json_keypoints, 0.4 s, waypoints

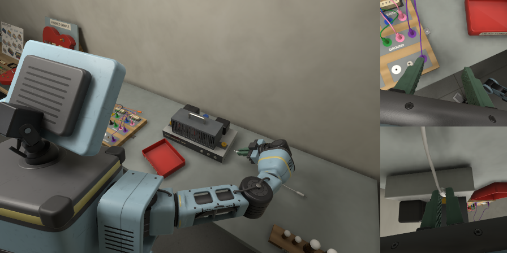R 519 -538 84, 32 69 -65, -94 32 -13, 9. L 432 163 203, 34 -47 -81, -82 -58 -1, 60. Base. Camera -135 -431 864, 70 16 -70, 21 -98 -1
{"right": {"points": [480.5, -621.1, 161.1, 533.0, -542.9, 85.3, 505.9, -533.6, 81.7]}, "left": {"points": [390.8, 219.7, 300.2, 399.0, 140.0, 202.3, 464.3, 185.9, 203.0]}, "base": [0.0, 0.0, 0.000]}

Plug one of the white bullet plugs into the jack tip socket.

{"right": {"points": [465.7, -642.0, 287.4, 514.0, -565.1, 208.3, 496.6, -566.8, 198.6]}, "left": {"points": [389.1, 217.2, 307.1, 397.2, 137.6, 209.2, 462.5, 183.5, 209.8]}, "base": [-0.1, 0.0, 0.000]}
